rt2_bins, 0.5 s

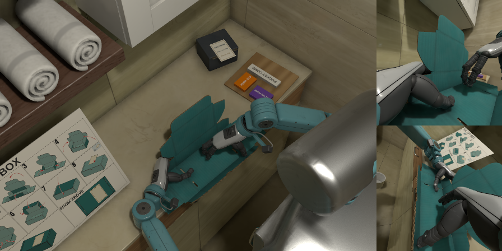R 401 -104 905, 2 -5 -100, 65 76 -2, 96, tips 22 -13 123, 22 101 126, 6 104 126. L 481 -4 878, -14 -86 -49, -85 36 -39, 48, tips 25 -15 123, 21 -78 126, 4 -78 126. Base. Camera 30 366 2010, 40 -35 -84, -71 -71 -4

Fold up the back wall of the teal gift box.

0 113 83 153 152 149 82 0 122 134 131 128 130 127 126 126 128 128 130 128 127 128 142 111 132 127 129 127 129 128 128 128 128 128 128 128
